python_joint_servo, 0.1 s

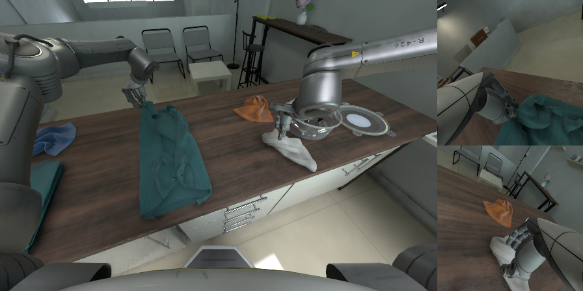R joints 110 73 -105 126 -114 68 -84, 535 -228 1003, 1 0 -100, 97 -25 1, 45, tips 14 20 134, 25 81 135, 6 81 135, -11 82 131. L joints 94 49 -104 50 -101 82 -82, 782 392 958, 0 0 -100, -23 -97 0, 0, tips 17 -41 135, 26 -54 136, 6 -53 136, -11 -51 131. Torso joints 681. Base. Head 0 49. Camera 135 0 1377, 66 0 -75, 0 -100 0
right.servo_j([1.926, 1.281, -1.840, 2.198, -1.983, 1.180, -1.466])
right.gripper.move(0.045)
right.move_thumb(0.014, 0.020, 0.134)
right.move_index(0.025, 0.081, 0.135)
right.move_middle(0.006, 0.081, 0.135)
right.move_ring(-0.011, 0.082, 0.131)
left.servo_j([1.636, 0.848, -1.809, 0.868, -1.759, 1.424, -1.427])
left.gripper.move(0.000)
left.move_thumb(0.017, -0.041, 0.135)
left.move_index(0.026, -0.054, 0.136)
left.move_middle(0.006, -0.053, 0.136)
left.move_ring(-0.011, -0.051, 0.131)
torso.move(0.681)
base.move(0.000, 0.000, 0.000)
head.move(0.001, 0.849)

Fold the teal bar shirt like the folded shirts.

left.servo_j([1.624, 0.810, -1.805, 0.855, -1.766, 1.406, -1.421])
left.move_thumb(0.023, -0.084, 0.111)
left.move_index(0.017, -0.029, 0.123)
left.move_middle(0.006, -0.039, 0.128)
head.move(0.002, 0.849)
